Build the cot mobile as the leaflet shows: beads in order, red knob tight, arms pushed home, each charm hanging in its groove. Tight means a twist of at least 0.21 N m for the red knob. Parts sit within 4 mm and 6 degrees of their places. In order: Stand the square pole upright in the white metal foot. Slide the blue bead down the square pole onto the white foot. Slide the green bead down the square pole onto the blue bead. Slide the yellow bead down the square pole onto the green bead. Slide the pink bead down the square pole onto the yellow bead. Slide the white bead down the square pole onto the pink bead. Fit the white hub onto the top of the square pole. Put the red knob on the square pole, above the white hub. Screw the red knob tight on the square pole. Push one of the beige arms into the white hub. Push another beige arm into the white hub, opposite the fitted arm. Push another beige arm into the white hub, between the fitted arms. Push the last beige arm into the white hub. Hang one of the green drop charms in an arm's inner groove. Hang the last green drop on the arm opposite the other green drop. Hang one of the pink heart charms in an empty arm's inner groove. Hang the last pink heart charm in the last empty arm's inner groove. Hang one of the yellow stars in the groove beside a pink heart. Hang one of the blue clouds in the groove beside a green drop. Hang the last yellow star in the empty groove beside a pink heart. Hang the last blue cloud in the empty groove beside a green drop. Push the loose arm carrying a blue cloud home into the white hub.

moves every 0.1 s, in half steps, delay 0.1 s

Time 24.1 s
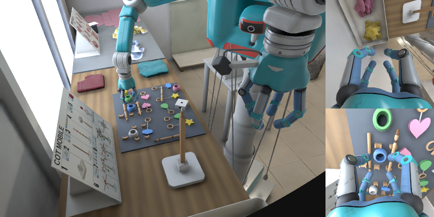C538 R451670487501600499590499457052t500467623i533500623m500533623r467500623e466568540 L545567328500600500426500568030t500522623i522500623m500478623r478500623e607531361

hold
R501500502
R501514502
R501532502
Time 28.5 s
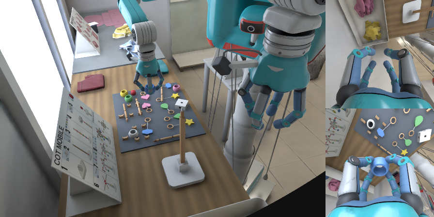C538 R486619434500600500599500516036t500475622i525500622m500525622r475500623e464551504 L545567328500600500426500568030t500522623i522500623m500478623r478500623e607531361

R551426426500476500500
R552432423500476500500
R555440420498476501500
R557452415498476501500
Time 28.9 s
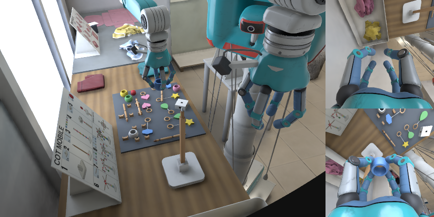C538 R497604417500600500594500534036t500475622i525500622m500525623r475500623e471545487 L545567328500600500426500568030t500522623i522500623m500478623r478500623e607531361

R559464412500476500500
R555480420500478500500
R548490431498482501500
R534494450498488501500
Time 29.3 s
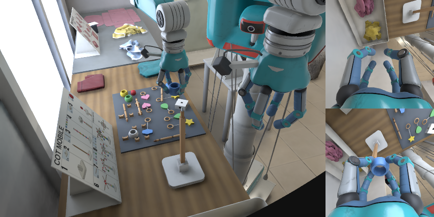C538 R509598398500600500587500550036t500475622i525500622m500525623r475500623e483542469 L545567328500600500426500568030t500522623i522500623m500478623r478500623e607531361

R521496469498492501500
R512498485
hold
hold
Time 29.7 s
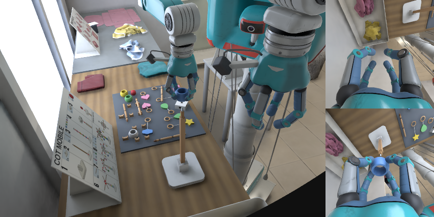C538 R513598392500600500584500554036t500475622i525500622m500525623r475500623e491543461 L545567328500600500426500568030t500522623i522500623m500478623r478500623e607531361

R501496502500500500500
hold
hold
R501512504t500506498i489501496m500489496r510501496
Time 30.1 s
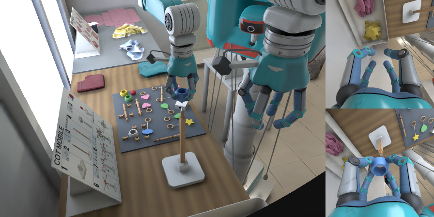C538 R513598392500600500584500554036t500475622i525500622m500525623r475500623e491543461 L545567328500600500426500568030t500522623i522500623m500478623r478500623e607531361

R502528506t500505498i491501497m500492497r508501497
R502538506499500498500t500504499i492501498m500493498r507501498
R502542506t500503499i493501498m500494498r506501498
R501538504i494501498m500495498r505501498
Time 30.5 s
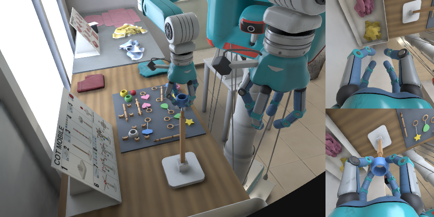C538 R513605392501600499584500554037t500475622i525500623m500525623r475500623e490546462 L545567328500600500426500568030t500522623i522500623m500478623r478500623e607531361

R503534501t500502499i495501498m500496499r503501499
R503530501i496501499r503501499
R503530501i496501499m500496499r504501499
R501530502i496501499r504501499
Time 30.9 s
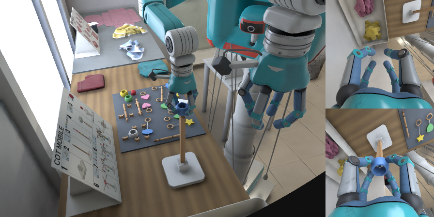C538 R513613392501600499584499554038t500474622i526500623m500525623r474500623e490551462 L545567328500600500426500568030t500522623i522500623m500478623r478500623e607531361

R501530502i495501499r504501499
R501532502
R503530501
R503526501
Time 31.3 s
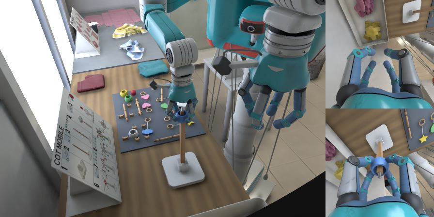C538 R513621392501600499584499554038t500474622i526500623m500525623r474500623e491555461 L545567328500600500426500568030t500522623i522500623m500478623r478500623e607531361

R501522502
R501512504491500503500
R501502504479500505500
R500498506467500507500
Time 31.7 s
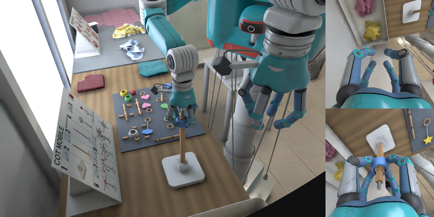C538 R513625392499600494584504554038t500474622i526500623m500525623r474500623e491557462 L545567328500600500426500568030t500522623i522500623m500478623r478500623e607531361

R501498508459500510500
R503500509455500509500
R504500507455500509500
R504500507455500509500
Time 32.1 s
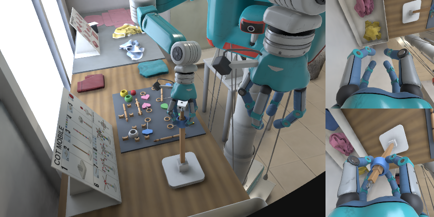C538 R513625393493593464583526549039t500473622i525500623m500525623r474500623e481557471 L545567328500600500426500568030t500522623i522500623m500478623r478500623e607531361

R503498508456500509500
R502498506466500505500t500504499i496501498m499496499r505501498
R501498502479500505500
R502502499496500501500
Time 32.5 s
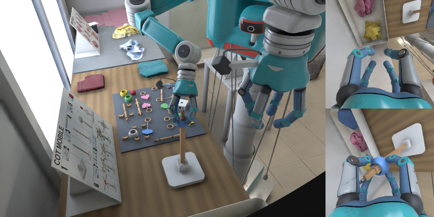C538 R513625394488579440582542540041t500471623i526500623m500526623r472500624e476562480 L545567328500600500426500568030t500522623i522500623m500478623r478500623e607531361

R501510497514500497500i497500500m499497500e507488485
R499534498518500498500m499497500e514496478
R499558498514500497500m499496499e518524483
R500572500i496500499m499495499r507500498e518542490
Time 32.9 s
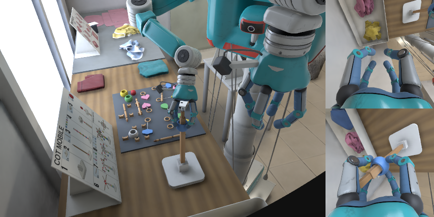C538 R513631393489584447582538543041t500472623i526500623m500526623r472500623e477562478 L545567328500600500426500568030t500522623i522500623m500478623r478500623e607531361

R501580502m499495499r506500499
R503584501m498496499
R503584501m498496499
R501582502m498496498r506500498e527550497
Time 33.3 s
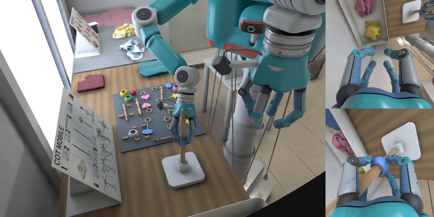C538 R513649393490585448583536543041t500472623i526500623m500526623r473500623e482573477 L545567328500600500426500568030t500522623i522500623m500478623r478500623e607531362

R501580502m498496499
R501572502501500502500m498496499
R501562502m498495499
R503542501500500500500m498495499
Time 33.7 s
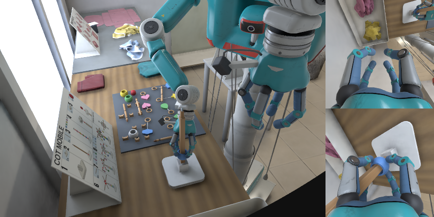C538 R513667393490585449582536544041t500473623i526500623m500526623r473500623e488584476 L545567328500600500426500568030t500522623i522500623m500478623r478500623e607531361

R501526502m498495499
R501512502m498496499
Ri497500499m498496499
Rm498496499
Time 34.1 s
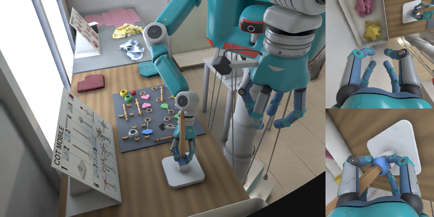C538 R513672393490585449582536544040t500472623i526500623m500526623r473500623e491589476 L545567328500600500426500568030t500522623i522500623m500478623r478500623e607531361

Rm498496499
Rt500503499i498500500m498497499r504500499
Rt500501500i499500500m499499500r501500500
Rt500499500i501500500m500501500r499500500
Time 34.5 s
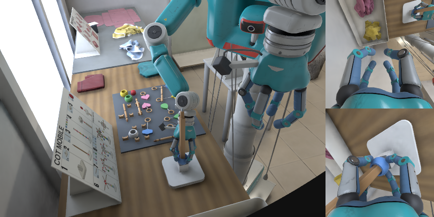C538 R513672393490585449582536544041t500472623i526500623m500526623r472500623e491589476 L545567328500600500426500568030t500522623i522500623m500478623r478500623e607531361

Rt500498500i502500500m500502500r498500500
Rt500497500i504500500m500504500r497500500
Rt500496500i505500500m500505500r496500500
hold
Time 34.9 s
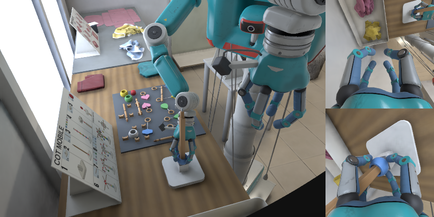C538 R513672393490585449582536544046t500469623i529500623m500529623r469500624e491589476 L545567328500600500426500568030t500522623i522500623m500478623r478500623e607531361

Ri503500500m500504500
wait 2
Ri501500500
hold
R501494504
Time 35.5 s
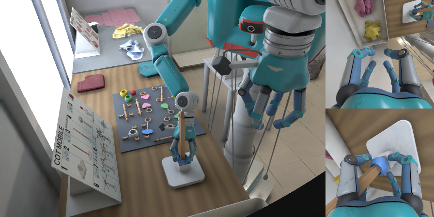C538 R513672393490585449582536544053t500467623i533500623m500533623r467500624e491589476 L545567328500600500426500568030t500522623i522500623m500478623r478500623e607531361

R505482513
R507468527e473480514
R508452542
R506442555
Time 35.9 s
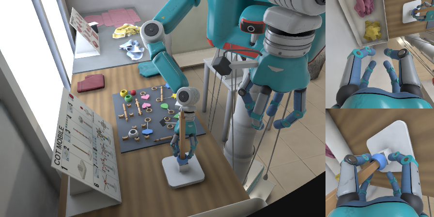C538 R514667397490585449582536544053t500467623i533500623m500533623r467500624e488587478 L545567328500600500426500568030t500522623i522500623m500478623r478500623e607531361

R494448563502506495500
R475464568506512492500
R456484574507518489500e456478562
R442496583510524486500e457478572
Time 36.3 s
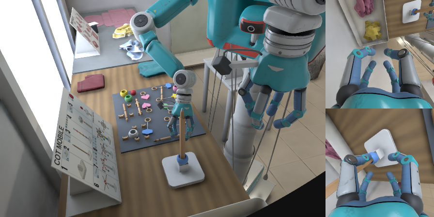C538 R511658411490587451586532539053t500467623i533500623m500533623r467500624e478581488 L545567328500600500426500568030t500522623i522500623m500478623r478500623e607531361

R435500594511528483500e460480581
R433500599511528483500e464476586
R433502601512528485500e470472584
R433502601512530485500e476470584
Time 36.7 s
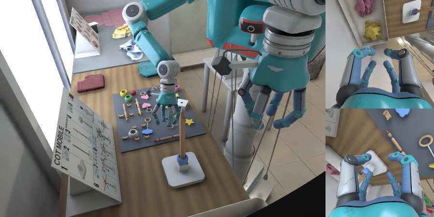C538 R496659432491592461596518522053t500467623i533500623m500533623r467500624e469576506 L545567328500600500426500568030t500522623i522500623m500478623r478500623e607531361

R436504602512530485500e482466582
R435502600513530487500
R433502601513530487500
R433502601513532487500
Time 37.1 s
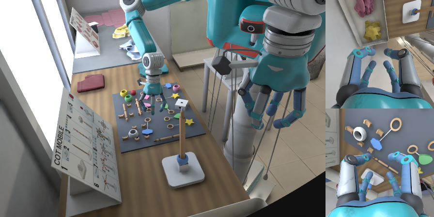C538 R481660454493596471600507500053t500467623i533500623m500533623r467500624e465569524 L545567328500600500426500568030t500522623i522500623m500478623r478500623e607531361

R433502601513532489500e500460561
R433504601514530491500
R433502599514532493500
R434504603514532493500
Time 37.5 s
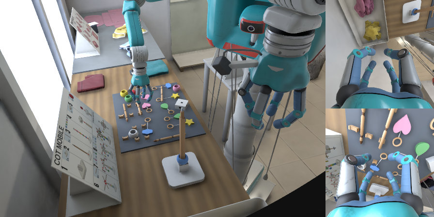C538 R466662477496598482597500476053t500467623i533500623m500533623r467500624e465561539 L545567328500600500426500568030t500522623i522500623m500478623r478500623e607531361

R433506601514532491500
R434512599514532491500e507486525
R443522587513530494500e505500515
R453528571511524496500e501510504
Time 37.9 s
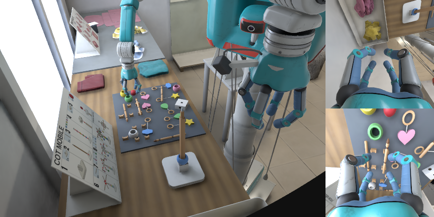C538 R452664499499600493588498453053t500467623i533500623m500533623r467500624e467556548 L545567328500600500426500568030t500522623i522500623m500478623r478500623e607531361

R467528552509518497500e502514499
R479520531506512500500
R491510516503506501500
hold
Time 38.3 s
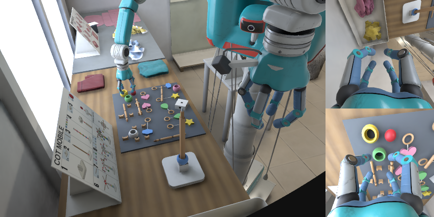C538 R445670509500600499582499443053t500467623i533500623m500533623r467500624e467559548 L545567328500600500426500568030t500522623i522500623m500478623r478500623e607530361

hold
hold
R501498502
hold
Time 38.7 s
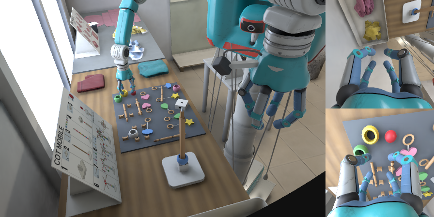C538 R445670509500600499582499442053t500467623i533500623m500533623r467500624e467559548 L545567328500600500426500568030t500522623i522500623m500478623r478500623e607531361

R496498501500506500500
R487498500500516500500
R475498502500528500500
R463498502500540500500
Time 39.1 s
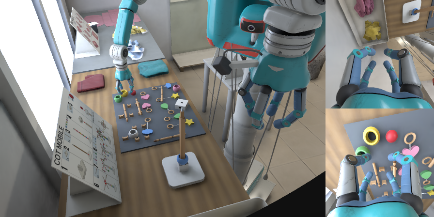C538 R443671509500600499577499436053t500467623i533500623m500533623r467500624e467560548 L545567328500600500426500568030t500522623i522500623m500478623r478500623e607531361

R456498502500546500500
R456498502500546500500
R463498502500540500500
R473498503500528500500
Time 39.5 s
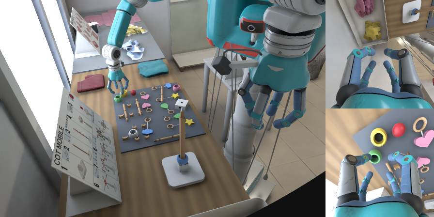C538 R433671509501600499551499414053t500467623i533500623m500533623r467500624e467563546 L545567328500600500426500568030t500522623i522500623m500478623r478500623e607530361

R485498501500516500500
R494496502501508502500
hold
hold
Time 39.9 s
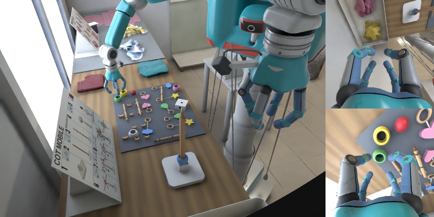C538 R430671509500600500541499409053t500467623i533500623m500533623r467500624e467564544 L545567328500600500426500568030t500522623i522500623m500478623r478500623e607531361

hold
R502516499
R502534499500498500500
R502544499
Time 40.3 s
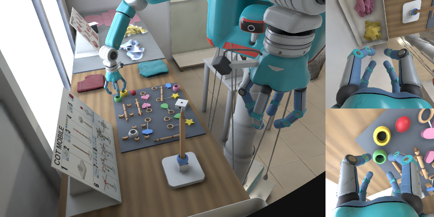C538 R430674509500600500541499409053t500467623i533500623m500533623r467500624e467565543 L545567328500600500426500568030t500522623i522500623m500478623r478500623e607530361

R501548502
R503540501
R503530501
R500514500498500501500
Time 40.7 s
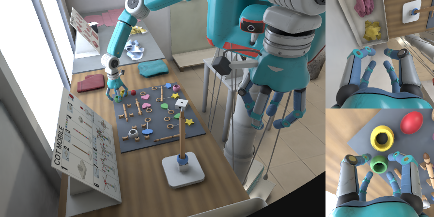C538 R431683509501600500542499409053t500467623i533500623m500533623r467500624e468574539 L545567328500600500426500568030t500522623i522500623m500478623r478500623e607531361

hold
R501496502
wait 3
Rt500509500i492500500m500492500r510500499
Rt500502500i498500500m500497500r504500499
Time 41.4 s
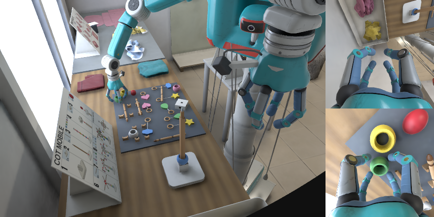C538 R431685509501600499542499409053t500467623i533500623m500533623r467500624e469576539 L545567328500600500426500568030t500522623i522500623m500478623r478500623e607531361

Rt500506498i492500498m500492498r510500497
Rt500506500i495500500m500495500r505500500
Rt500505500i496500500
Rt500498501i502500501m500497501r498500501
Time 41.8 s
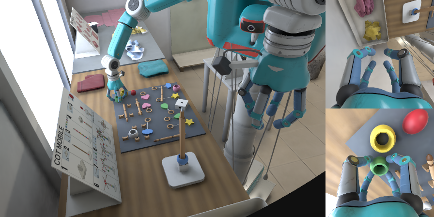C538 R431685509501600499542499409040t500473623i527500622m500527622r474500622e469576539 L545567328500600500426500568030t500522623i522500623m500478623r478500623e607531361

Rt500502499i497500499m500497499r503500499
Rt500506497i491500497m500492497r509500496
Rt500510496i486500495m500488495r514500495
Rm500488495r512500495
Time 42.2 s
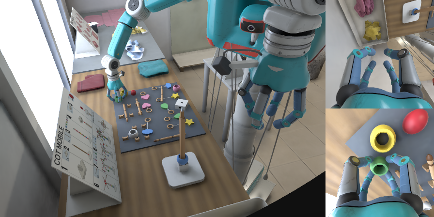C538 R431685509501600499542499409038t500474623i526500623m500525623r475500623e469576539 L545567328500600500426500568030t500522623i522500623m500478623r478500623e607531361

Ri488500496
Rr511500496
hold
hold
R502478499
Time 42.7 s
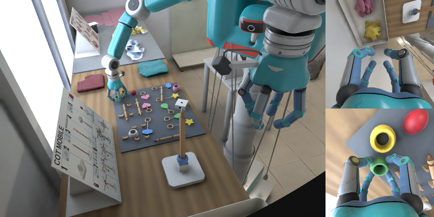C538 R431685509501600499542499409037t500474623i526500622m500524622r476500622e469576539 L545567328500600500426500568030t500522623i522500623m500478623r478500623e607531361

R503456497
R512436485500498500500
R524424471500494500500
R538426451500492500500
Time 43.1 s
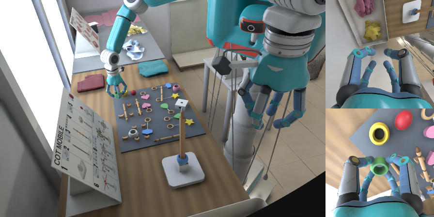C538 R432674506500600499543499410037t500474623i526500622m500524622r476500622e467569541 L545567328500600500426500568030t500522623i522500623m500478623r478500623e607531361

R549432433500490500500
R556434422500488500500
R559434419499488498500
R559434419499488498500e491468474
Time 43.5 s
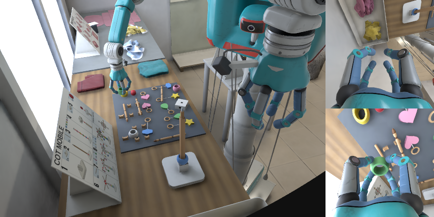C538 R443660491500600499550499413037t500474623i526500622m500524622r476500622e465557541 L545567328500600500426500568030t500522623i522500623m500478623r478500623e607531361

R559434419500488500500e492470465
R561432418500488500500e493476462 Le504494499
R560432416500488500500e493478454
R563438419502488499500
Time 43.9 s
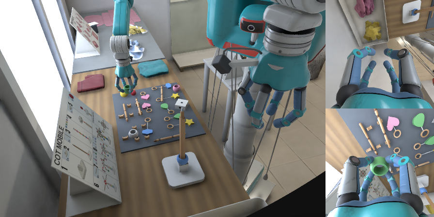C538 R456645473500600499558499419037t500474623i526500622m500524622r476500622e463551535 L545567328500600500426500568030t500522623i522500623m500478623r478500623e607530361

R559434419499488498500
R559434419499488498500
R559434419500488500500
R561434418500488500500
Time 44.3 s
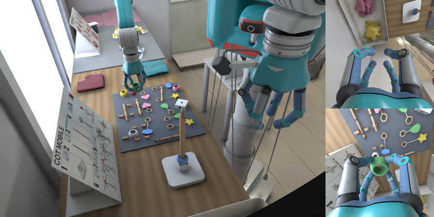C538 R469631455501600499565499424037t500474623i526500622m500524622r476500622e462547523 L545567328500600500426500568030t500522623i522500623m500478623r478500623e607530361

R559434419500488500500e509476423
R559434419500488500500
R559434420500488500500
R559434419499488498500
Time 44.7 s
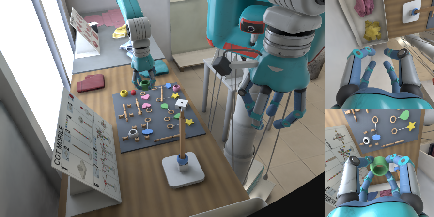C538 R482617436500600500572500431037t500474623i526500622m500524622r476500622e464543506 L545567328500600500426500568030t500522623i522500623m500478623r478500623e607530362

R559434419498488501500
R562438415498488501500
R563446413500488500500
R564456410500488500500
